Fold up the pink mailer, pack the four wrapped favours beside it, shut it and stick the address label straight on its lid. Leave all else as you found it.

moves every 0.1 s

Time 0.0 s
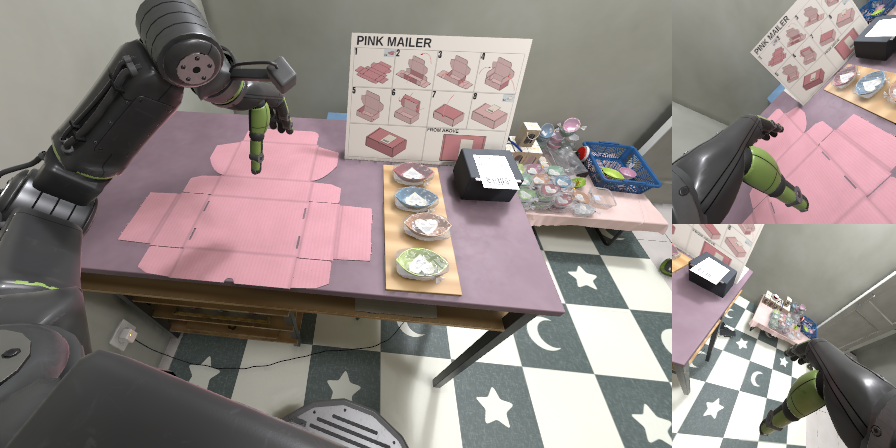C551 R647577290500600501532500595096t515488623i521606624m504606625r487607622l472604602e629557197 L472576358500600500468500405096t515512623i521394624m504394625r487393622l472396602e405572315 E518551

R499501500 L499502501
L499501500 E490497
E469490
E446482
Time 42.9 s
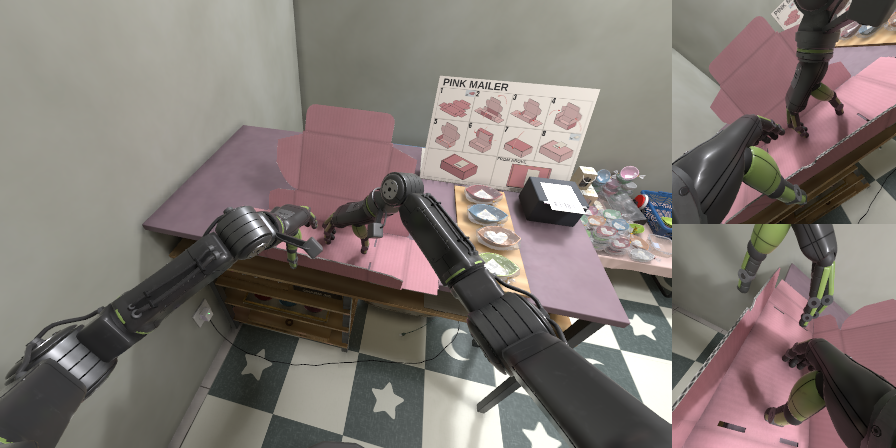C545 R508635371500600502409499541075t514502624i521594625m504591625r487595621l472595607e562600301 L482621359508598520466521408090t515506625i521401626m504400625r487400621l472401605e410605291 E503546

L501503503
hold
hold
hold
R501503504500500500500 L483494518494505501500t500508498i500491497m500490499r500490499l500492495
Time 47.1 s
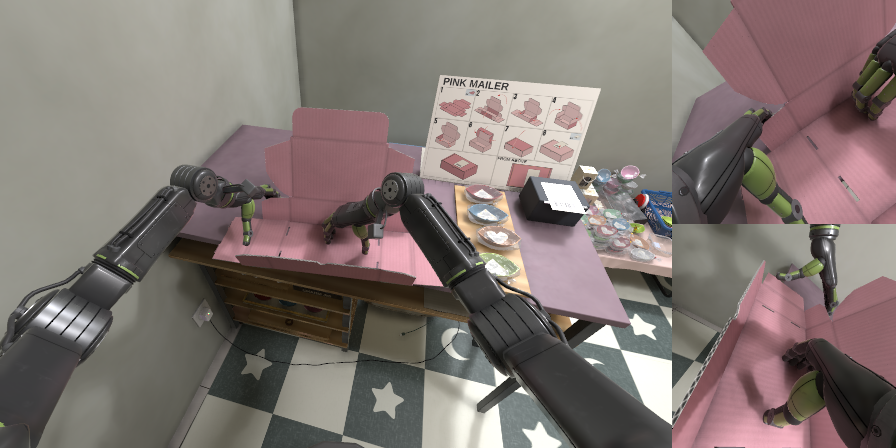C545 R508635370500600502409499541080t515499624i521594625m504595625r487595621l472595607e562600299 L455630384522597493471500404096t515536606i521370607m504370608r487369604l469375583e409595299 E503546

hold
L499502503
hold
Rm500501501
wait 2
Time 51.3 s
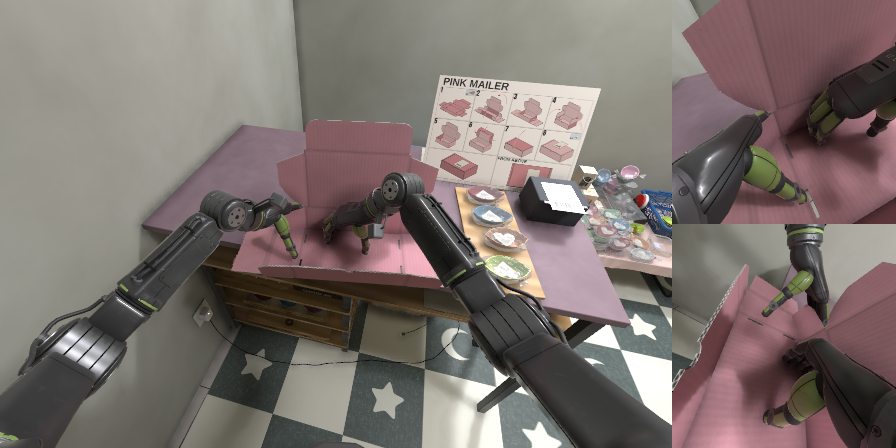C545 R508635370500600502409499541081t515499624i521594625m504595625r487595621l473595607e562600299 L477632373544590493485500401096t515505625i519375610m503390623r487387618l472389597e413604293 E503546

hold
Rm500501500
hold
Rl496503498
Rm500500501
hold
hold
Rm501500500
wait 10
Rl496504497
hold
Rl496505497
Rl496505497
hold
hold
Rm500499501l495505497
Rl495505497
Rl495506496
hold
Rl496506496
Rm501499500l496507496
Rl496507496
Rl496507496
Rl495506496
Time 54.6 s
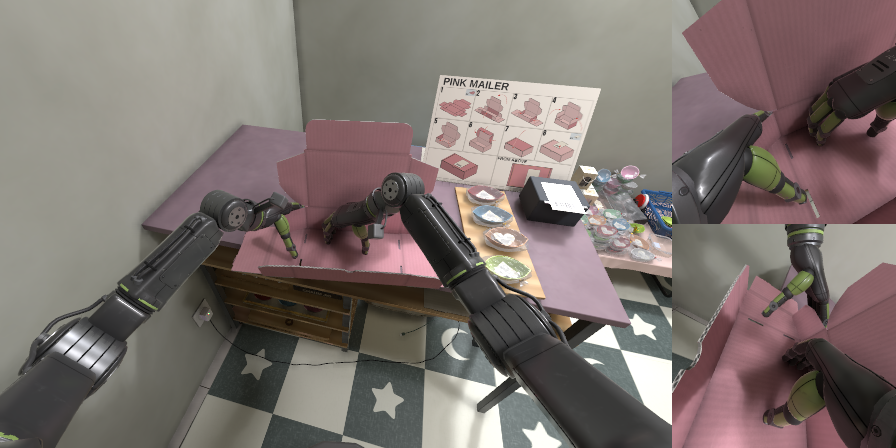C545 R508635370500600502409499541081t515499624i521594625m504595625r487595621l473597606e562601299 L477632373544590493485500401096t515505625i520375610m503390623r487387618l472389597e413604293 E503546

Rl495506496
Rl495506496
Rl495506496
Rm500498500l495507496
Rl495507496
Rl495507496
Rl495506496
Rl495506496
Rl495506496
Rl495506496
Rm501497501l495506496
Rl494506496
Rl494506496
Rl494506496
Rl494506496
Rl494506496
Rl495506496
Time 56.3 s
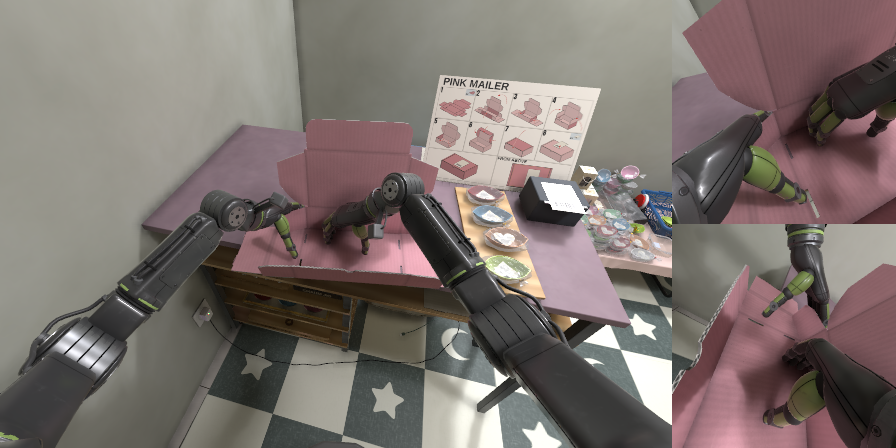C545 R508635370500600502409499540080t515499624i521594625m504594625r487595621l472597606e562601299 L477632373544590493485500401096t515505625i520375610m503390623r487387618l472389597e413604293 E503546

Rm501497500l495506496
Rl495506496
Rl495506496
Rl495506496
Rl496506496
Rl496506496
Rl496506496
Rm500498500l496505496
Rl496505496
Rl496505496
Rm500499501l496505496
Rl496505496
Rl496505496
Rl496505496
Rl496505496
Rm499500500l497505496
Rl497505496
Rl497505496
Rl497504497
Rm500501500l497504497
R501503504l497504497
Rl497504497
Rl497504497
Rl497503497
Rl497503497
Rm500501501l497503497
Rl496503497
Rm500502501l496503497
Rl496503497
Rl497503497
Rl497503497
Rl497503497
Rm500503500l497503497
Rl497503497
Rl497502498
Rl497502498
Rl497502498
Rl497503497
Rl497503497
Rl497503497
Rl497503497
Rl497503497
Rl497503497
Rl497503497
Rl497503497
Rl497503497
Rl497503497
Rm499503500l497503497
Rl497503497
Rl498503497
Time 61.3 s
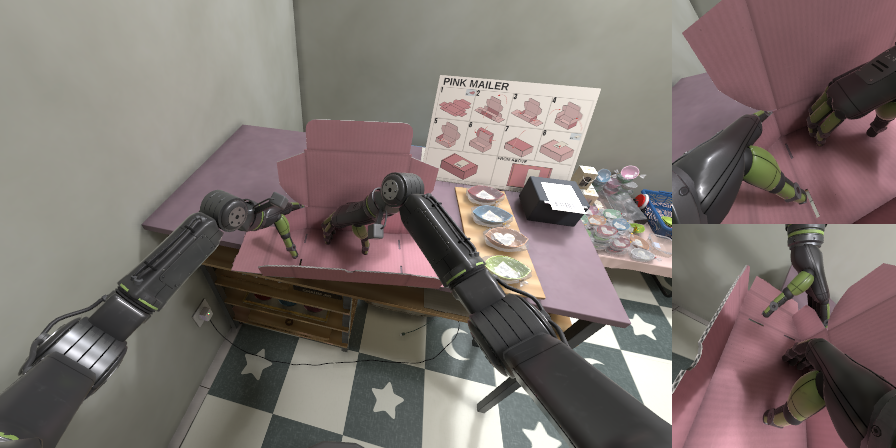C545 R508635370500600502409499540081t515499624i521594625m504596625r487595621l473598606e562600299 L477632373544590493485500401096t515505625i520375610m503390623r487387618l472389597e413604293 E503546

Rl498503497
Rm500501500l498503497
Rl498503497
Rl497503497
Rm501500500l497503497
Rl497503497
Rm500499500l497503497
Rm500499500l497503497
Rl497503497
Rl497503497
Rm500498500l497503497
Rl497503497
Rl497503497 L497500502
Rl497503497 L484496505
Rl497503497 L474487506
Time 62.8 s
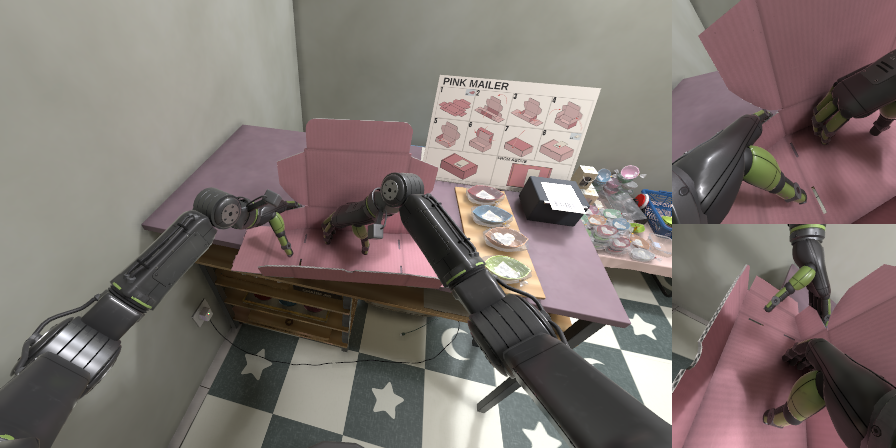C545 R508635370500600502409499540080t515499624i521594625m504595625r487595621l472598606e562601299 L473631374544590493484500401096t515505625i520376611m503390623r487387618l472389597e411603293 E503546

Rm500498501l497503497 L477472504t500499500m501502500
Rl499500500 L488462498501500501500t500498501i500501501
Rl501499501 L503466487503501503500t500497501
R501501503 L517477476506502505500t500496501i500502501m500502501
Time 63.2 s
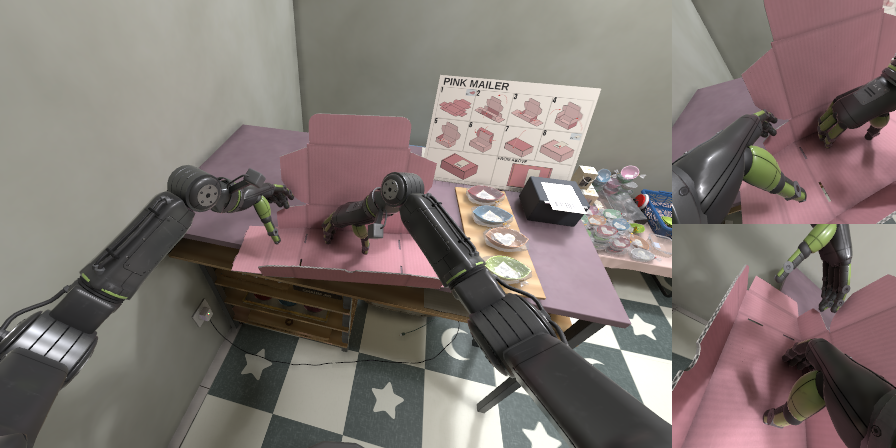C545 R508635370500600502409499541080t515499624i521594625m504594626r487595621l472596607e562600299 L470616370541591496483503401096t515502626i520376612m504392623r487387618l472389597e405598293 E503546

R500493504l501499500 L528488467508503508500t500495501i500504503m500504502l500502502
R499485506 L535496460510504509500t500507498i501498499m500498500
R498481507500501500500m500501500 L537499458511504509500t500496498i501509507m500509501r500511504l500510507
R498484506 L537499458511503509500i500510507m500510501l500510506
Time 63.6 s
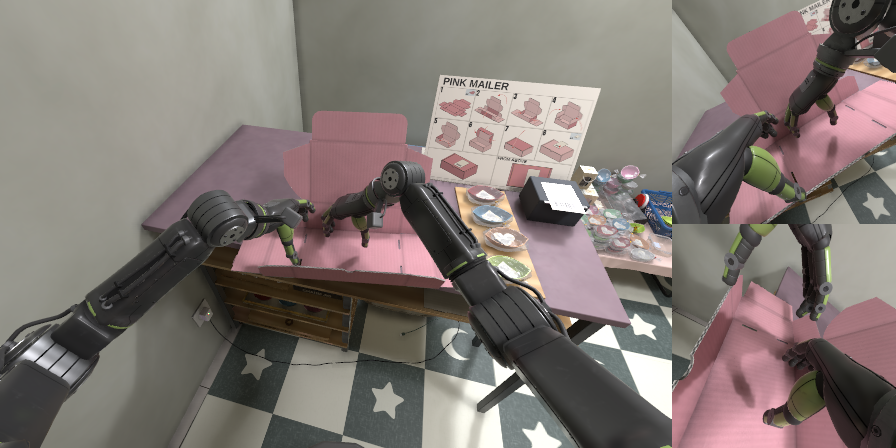C545 R508628371500600502409499541080t515499624i521594625m504593626r487595621l472595607e562598301 L484614352528595509477516404095t515500625i521381616m504397624r487393620l472395602e405602290 E503546

R499491505 L537499458511503509500t500500499i500511508m500509501r500509503l500509506e513511498
R500499504 L533499464509503508500t499507500i500511507m500513501r500512501l500505503
L518499481505502504500i500510505m500512500r500513500
L506501496t500513497i500514504m500512500r500512500l501510504
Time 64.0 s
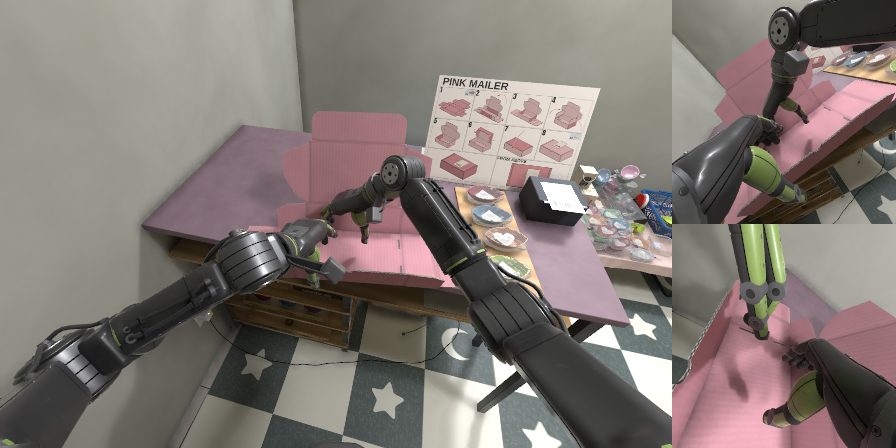C545 R507626372500600502409499542080t515499624i521594625m504594626r487595621l472595607e561597302 L494613340520596519473525407085t515505625i521397625m504413625r487408622l472403606e411606290 E503546

Lt500512496i500513502m500512500r500512500l501510503
Li500508499m500512500r500512500l501510502
Li500505498m500511500r500512500l500513500
Li500507499m500505500r500511500l500512500
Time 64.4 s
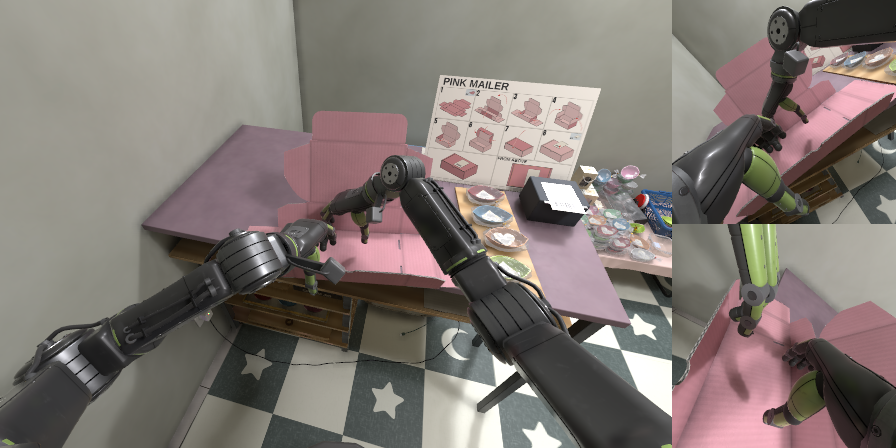C545 R507626372500600502409499541080t515499624i521594625m504594626r487595621l472595607e562597302 L494613340521596519472524407083t515516621i521409625m504427625r487423622l473420609e411606290 E503546

L502501501i500511500m500503500r500505500l500505500
Li500512500r500504500l500504500
Li500512500
Lt500493502i500502500m500502499
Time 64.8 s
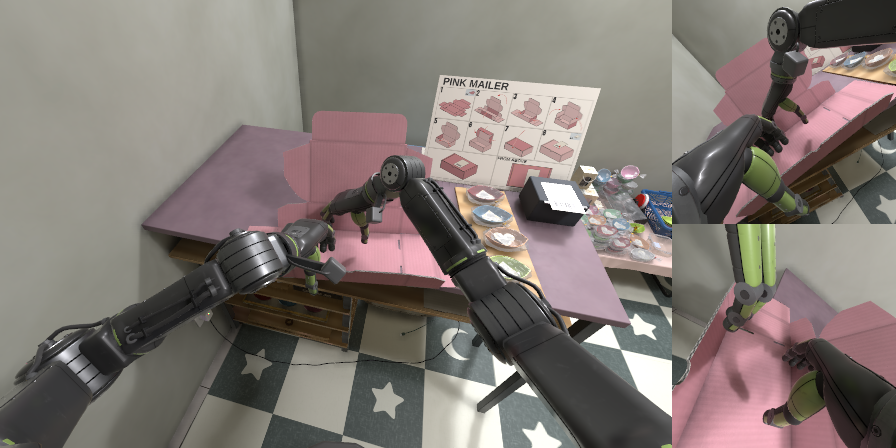C545 R507626372500600502409499541080t515499624i521594625m504594626r487595621l472595607e562597302 L494613340521596519472524407075t515516621i521424625m504428625r487428622l473425609e412606290 E503546

Lt501474505i500509499m500507498
Lt500495503i500505500m499500500
Lt500497501m500498501
Lt500491499
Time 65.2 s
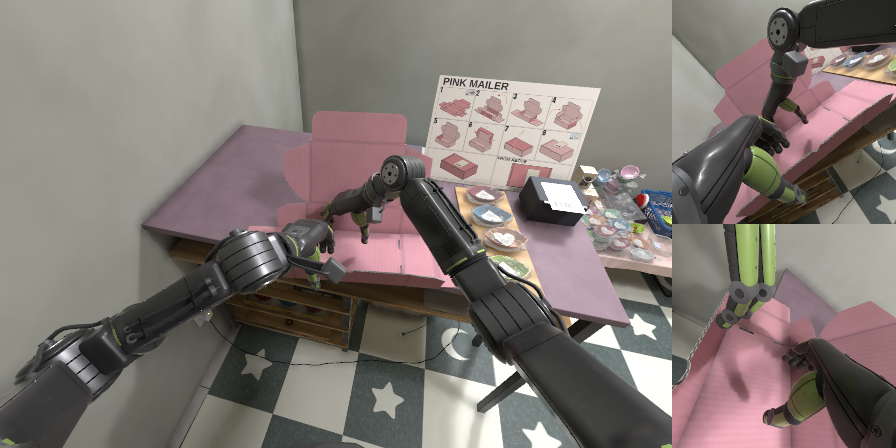C545 R507626372500600502409499541080t515499624i521594625m504594626r487595621l472595607e562597302 L494613340521596519472524407060t515504625i521429625m504429625r487428622l473426609e412606290 E503546

Lt500489500
Lt500490500
Lt500489500
Lt500488500
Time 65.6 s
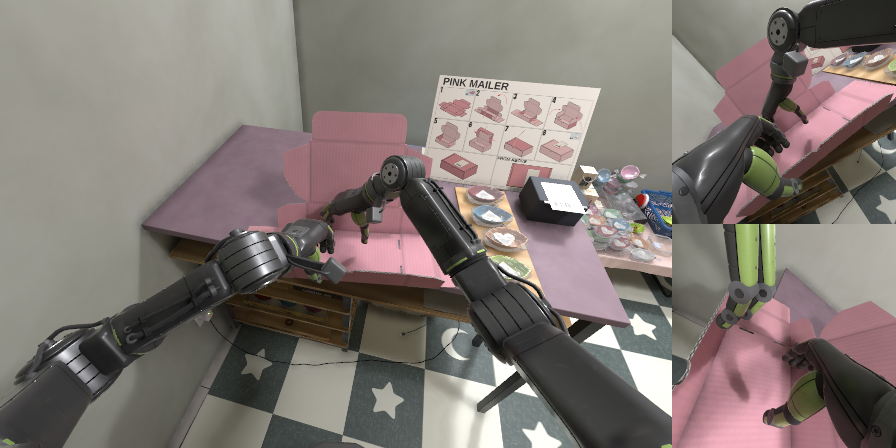C545 R507626372500600502409499541080t515499624i521594625m504594626r487595621l472595607e562597302 L494613340521596519472524407047t515491625i521429625m504429625r487428622l473426609e412606290 E503546

Lt500487500
Lt501485498i500508499m500504499
L501507503t500495500i500504500m500504500r500504500l500504500
L501516505500501501500t500498500i500501500m500501500
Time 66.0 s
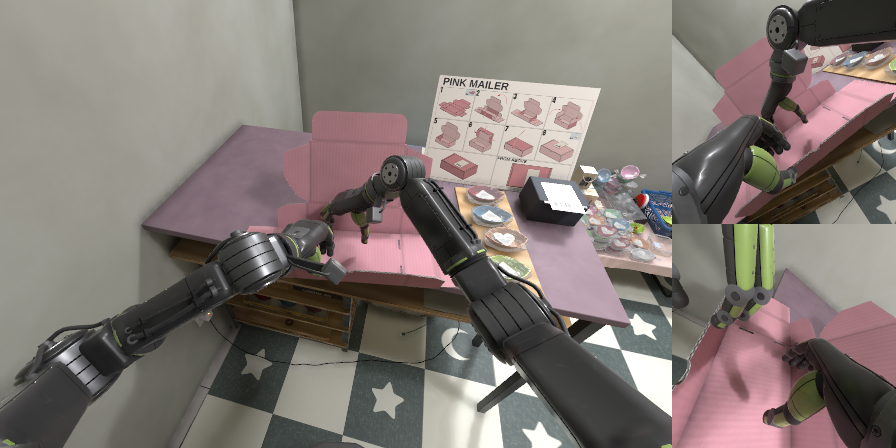C545 R507626372500600502409499541080t515499624i521594625m504594626r487595621l472595607e562597302 L494613340521596519472524407027t516475624i521434625m504432625r487429622l473427609e412606290 E503546

L501523507t501486497i500506498m500503499
L502525508501500500500t499498500i500499500m500501500
L502524508t500491498i500505499m500503499
L502524507t499506501i500496501m500499500
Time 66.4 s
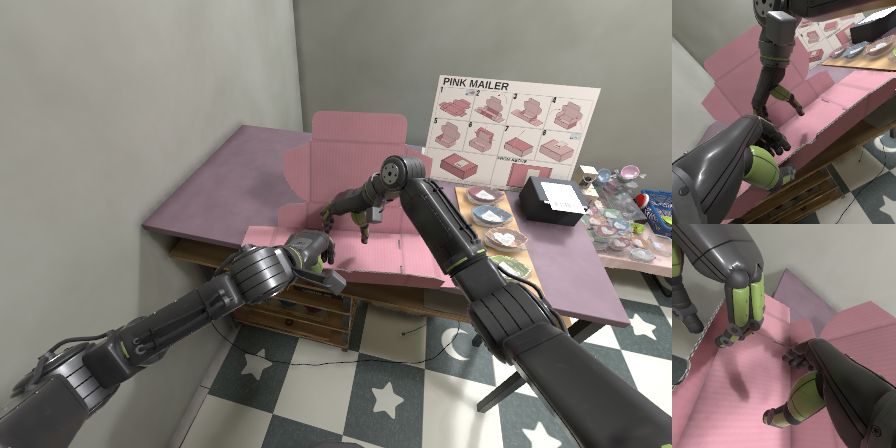C545 R507626372500600502409499541080t515499624i521594625m504594626r487595621l472595607e562597302 L495624343520596520472525407018t515468623i521436624m504434624r487432622l473430609e411609286 E503546

L501520506m500499501
hold
L501503502t500502501
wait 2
Lt500495500i500504500m500506500r500505500l500505500
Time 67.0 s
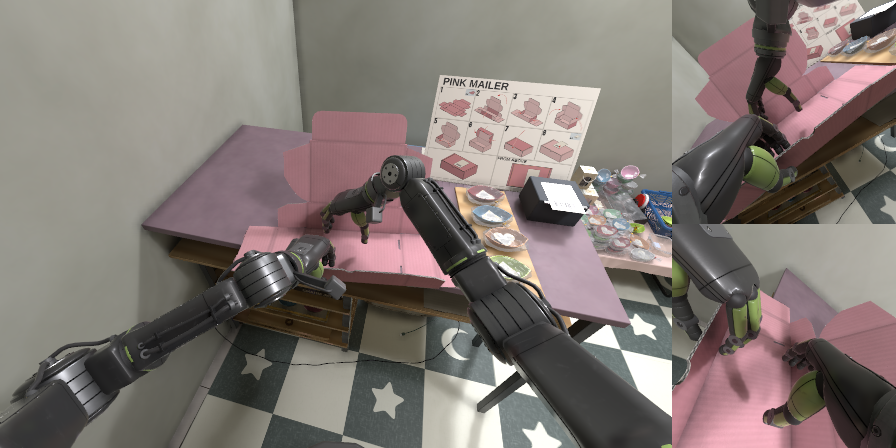C545 R507626372500600502409499541080t515499624i521594625m504594626r487595621l472595607e562597302 L495628344520596520472525407026t515474624i521432625m504433626r487432622l473430609e411610285 E503546

hold
Lt500495500i500504500m500506500r500505500l500505500
Lt500496500i500504500m500506499r500505500l500505500
Lt500496500i500504500m500506499r500505500l500505500
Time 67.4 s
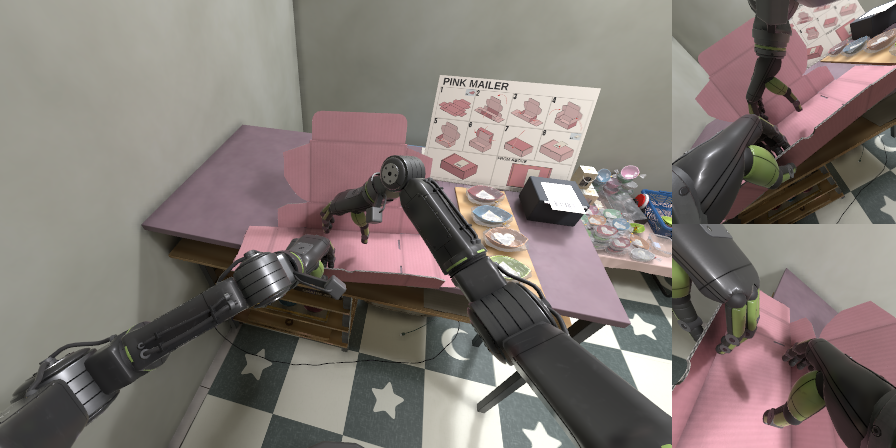C545 R507626372500600502409499541080t515499624i521594625m504594626r487595621l472595607e562597302 L495628344520596520472525407014t515468624i521437625m504440626r487438622l472436609e411610285 E503546

Lt500496500i500504500m500505500r500505500l500505500
Lt500495500i500505500m500504500r500505500l500505500
Lt500495500i500505500m500505500r500505500l500505500
Lt500495500i500505500m500505500r500506500l500505500
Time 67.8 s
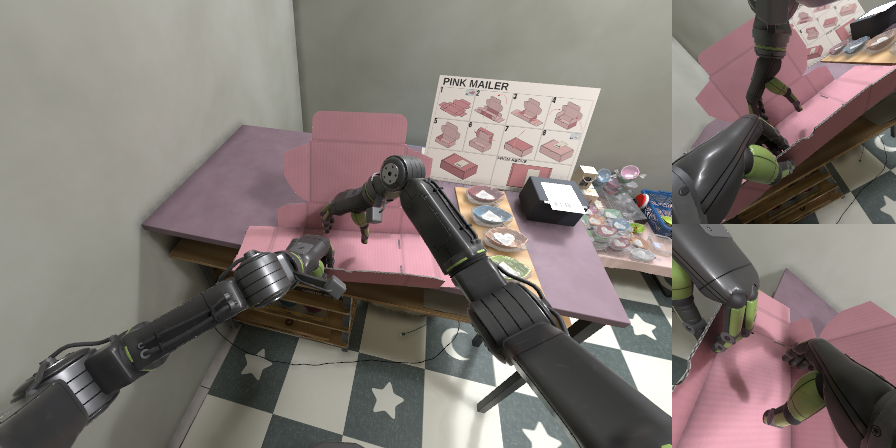C545 R507626372500600502409499541080t515499624i521594625m504594626r487595621l472595607e562597302 L495628344521596520472525407004t515463625i521442625m504446625r487444622l472442609e411610285 E503546

Lt500495500i500505500l500505500
Lt500500499i500505500m500500499
Lt501488496i500505498m500503498r500504500l500504500
Lt502477491i499509495m500506497
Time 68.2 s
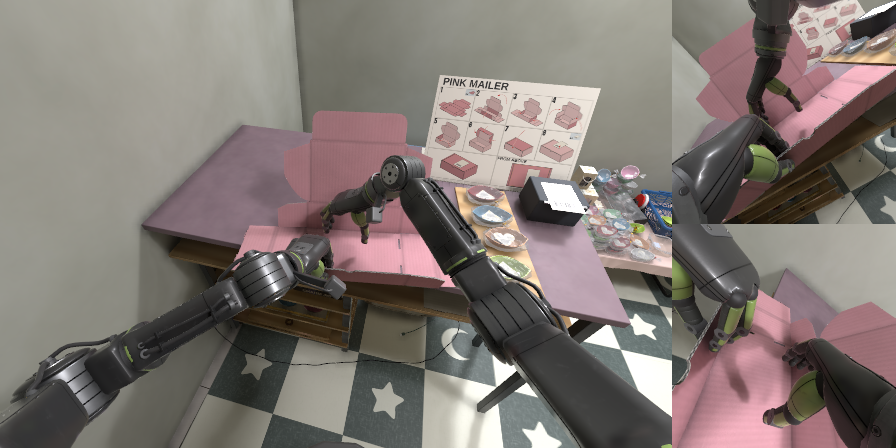C545 R507626372500600502409499541080t515499624i521594625m504594626r487595621l472595607e562597302 L495627344521596520472525407000t515463625i521446626m504448625r487449622l472447609e411610285 E503546

Lt503469486i499513493m500508497
Lt503472486m501508496r501504498
Lt503473487i499515494l501501500
Lm501509495
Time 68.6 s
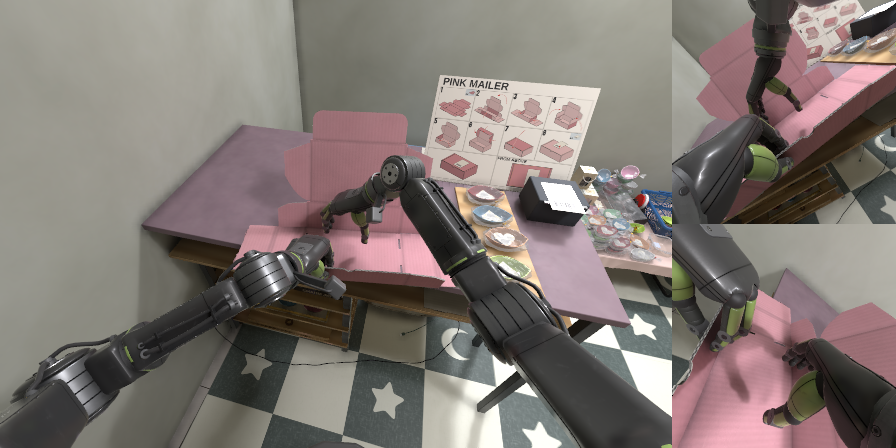C545 R507626372500600502409499541080t515499624i521594625m504594626r487595621l472595607e562597302 L495628344520596520472525407000t516459624i521446625m504448625r487451622l472450609e411610285 E503546

Lr501505498
hold
L498502504499501501500
L494502508496502502500r501503498
L490501511494502502500
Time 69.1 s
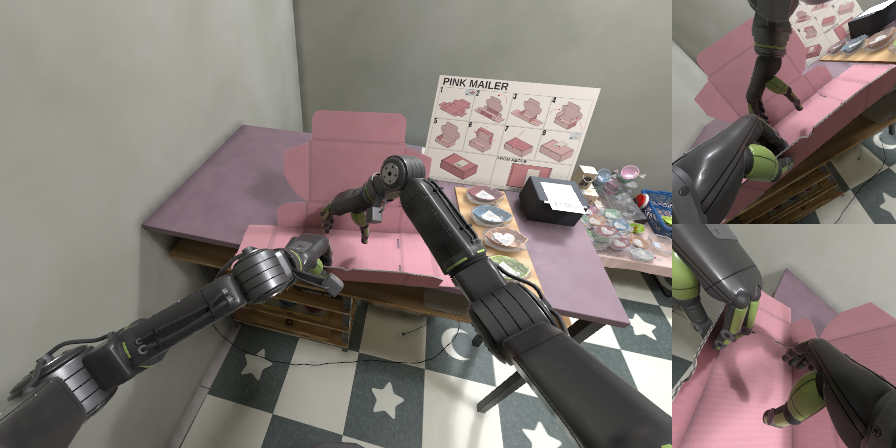C545 R507626372500600502409499541080t515499624i521594625m504594626r487595621l472595607e562597302 L494628345520596518470524408000t515459624i520446625m503449625r487452622l473450609e410609286 E503546

L489501512493503503500
L490502512493503503500
L490502511493502503500
L490502510493502503500
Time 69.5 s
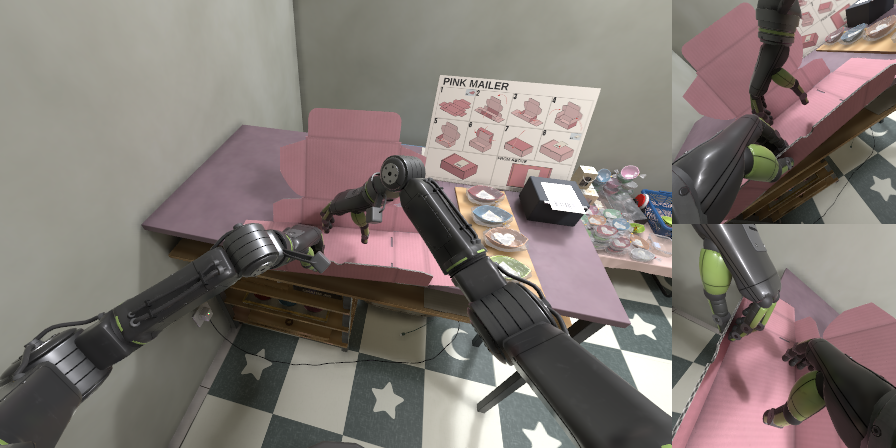C545 R507626372500600502409499541080t515499624i521594625m504594626r487595621l472595607e562597302 L489627349517598507466512407000t515459624i520446625m503449625r487452622l473450609e409604290 E503546

L490502511493502503500
L489502510494503502500
L487502510497503501500
L485502510499503501500
